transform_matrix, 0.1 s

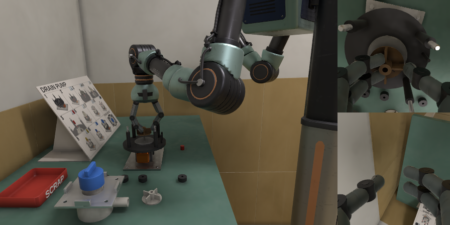R 506 -232 312, 54 0 -84, -68 58 -44, 24, tips 0 -21 145, 12 20 146, -12 20 146. L 348 306 117, 0 0 -100, -64 -77 0, 22, tips 0 21 145, 12 -19 146, -12 -18 147. Base. Camera -220 773 349, 68 -69 -24, -72 -70 -3
right matrix: -0.492 -0.682 0.541 0.506 -0.812 0.584 -0.003 -0.232 -0.314 -0.441 -0.841 0.312; gripper: 0.024; thumb: 0.000 -0.021 0.145; index: 0.012 0.020 0.146; middle: -0.012 0.020 0.146
left matrix: 0.767 -0.642 0.005 0.348 -0.642 -0.767 0.000 0.306 0.004 -0.003 -1.000 0.117; gripper: 0.022; thumb: 0.000 0.021 0.145; index: 0.012 -0.019 0.146; middle: -0.012 -0.018 0.147
base: 0.000 0.000 0.000

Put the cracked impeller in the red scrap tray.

right matrix: -0.493 -0.682 0.541 0.506 -0.812 0.584 -0.003 -0.232 -0.314 -0.441 -0.841 0.312; thumb: 0.000 -0.022 0.145; index: 0.012 0.021 0.146
left matrix: 0.767 -0.642 0.010 0.349 -0.642 -0.767 -0.011 0.306 0.015 0.002 -1.000 0.147; gripper: 0.007; thumb: 0.000 0.010 0.141; index: 0.012 -0.009 0.143; middle: -0.012 -0.008 0.143
